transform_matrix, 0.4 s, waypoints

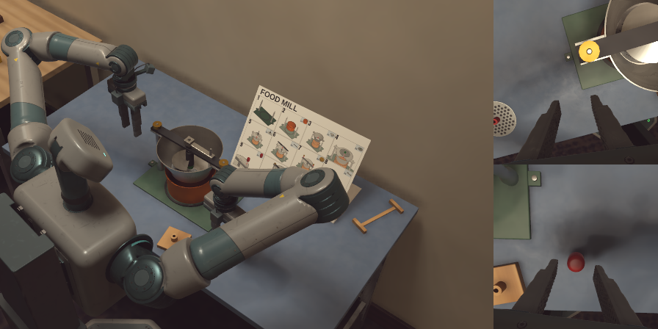R 407 -134 79, 0 1 -100, 1 -100 -1, 56. L 421 301 227, 0 0 -100, 0 -100 0, 47. Base. Camera -331 -862 1498, 51 46 -73, 70 -72 4
right matrix: 1.000 0.013 0.001 0.407 0.013 -1.000 0.007 -0.134 0.001 -0.007 -1.000 0.079; gripper: 0.056
left matrix: 1.000 0.001 0.000 0.421 0.001 -1.000 -0.005 0.301 0.000 0.005 -1.000 0.227; gripper: 0.047
base: 0.000 0.000 0.000

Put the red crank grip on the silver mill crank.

right matrix: 1.000 0.003 -0.002 0.405 0.003 -1.000 -0.002 -0.134 -0.002 0.002 -1.000 0.023
left matrix: 1.000 0.001 0.000 0.421 0.001 -1.000 -0.005 0.302 0.000 0.005 -1.000 0.227
